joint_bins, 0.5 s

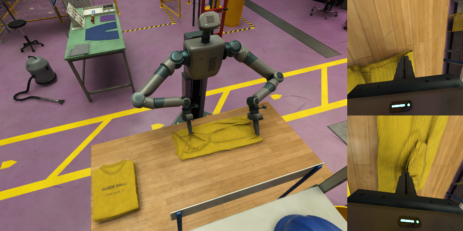R joints 61 59 -90 140 -148 82 -5, 493 -262 62, 49 0 -87, 87 0 49, 3. L joints 51 48 -75 117 -157 74 163, 644 239 33, 64 0 -77, 77 1 64, 3. Torso joints 735. Base. Camera 1290 -580 1248, -64 15 -75, 28 96 -4

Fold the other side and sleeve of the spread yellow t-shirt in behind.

124 128 126 126 121 125 130 9 117 127 138 129 120 126 125 10 128 128 128 128
